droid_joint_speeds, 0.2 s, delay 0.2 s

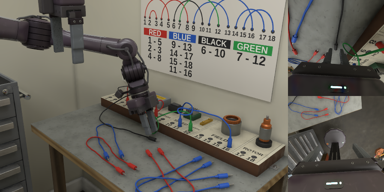R joints 162 25 -113 127 -55 57 -163, 303 -53 379, 0 0 -100, 0 -100 0, 110. L joints 73 28 -85 57 -63 3 49, 632 136 40, 14 -33 -93, 93 38 0, 25. Torso joints 737. Base. Camera 106 -675 512, 49 80 -34, 85 -52 0

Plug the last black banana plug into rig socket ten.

[0.00, 0.00, 0.00, 0.00, 0.00, 0.00, 0.00, 0.00, -0.04, -0.03, -0.01, -0.06, 0.05, 0.00, -0.04, 0.78, 0.000, 0.000, 0.000, 0.00]
